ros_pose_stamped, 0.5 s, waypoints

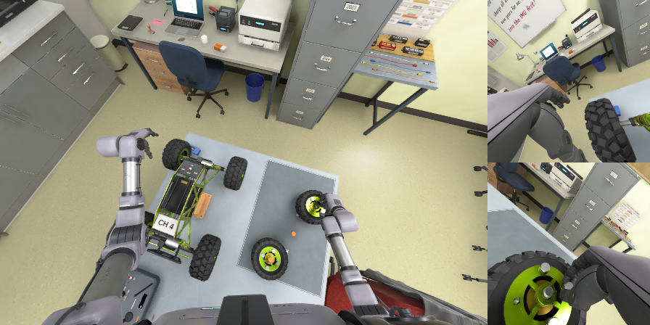R 318 -440 857, 0 1 -100, 96 -26 -1, 9, tips 15 36 124, 22 59 125, 5 61 124, -12 43 56, -28 40 51. L 592 425 1073, 0 0 -100, -100 0 0, 96, tips 15 12 123, 26 -105 124, 5 -106 125, -16 -106 122, -40 -102 103. Base. Camera 216 -2 1773, 36 -1 -93, -4 -100 0
right_pose: {position: {x: 0.3177, y: -0.4395, z: 0.8567}, orientation: {x: -0.794, y: -0.607, z: -0.001, w: 0.005}}
right_gripper: {position: 0.0092}
right_thumb: {thumb_x: 0.0154, thumb_y: 0.0359, thumb_z: 0.1240}
right_index: {index_x: 0.0215, index_y: 0.0592, index_z: 0.1250}
right_middle: {middle_x: 0.0050, middle_y: 0.0610, middle_z: 0.1240}
right_ring: {ring_x: -0.0118, ring_y: 0.0427, ring_z: 0.0556}
right_little: {little_x: -0.0278, little_y: 0.0405, little_z: 0.0505}
left_pose: {position: {x: 0.5924, y: 0.4247, z: 1.0730}, orientation: {x: -0.707, y: 0.707, z: 0.000, w: 0.000}}
left_gripper: {position: 0.0960}
left_thumb: {thumb_x: 0.0150, thumb_y: 0.0120, thumb_z: 0.1231}
left_index: {index_x: 0.0259, index_y: -0.1054, index_z: 0.1244}
left_middle: {middle_x: 0.0050, middle_y: -0.1062, middle_z: 0.1253}
left_ring: {ring_x: -0.0161, ring_y: -0.1063, ring_z: 0.1217}
left_little: {little_x: -0.0397, little_y: -0.1020, little_z: 0.1032}
base: {forward: 0.0000, left: 0.0000, turn_left: 0.000}

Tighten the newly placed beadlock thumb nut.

right_pose: {position: {x: 0.3189, y: -0.4403, z: 0.8565}, orientation: {x: -0.865, y: -0.501, z: 0.002, w: 0.001}}
right_gripper: {position: 0.0001}
right_thumb: {thumb_x: 0.0171, thumb_y: 0.0546, thumb_z: 0.1170}
right_index: {index_x: 0.0205, index_y: 0.0502, index_z: 0.1218}
right_middle: {middle_x: 0.0050, middle_y: 0.0531, middle_z: 0.1212}
right_ring: {ring_x: -0.0116, ring_y: 0.0427, ring_z: 0.0556}
right_little: {little_x: -0.0276, little_y: 0.0405, little_z: 0.0505}
left_pose: {position: {x: 0.5925, y: 0.4240, z: 1.0728}, orientation: {x: -0.707, y: 0.707, z: 0.000, w: 0.000}}
base: {forward: 0.0001, left: -0.0002, turn_left: 0.000}
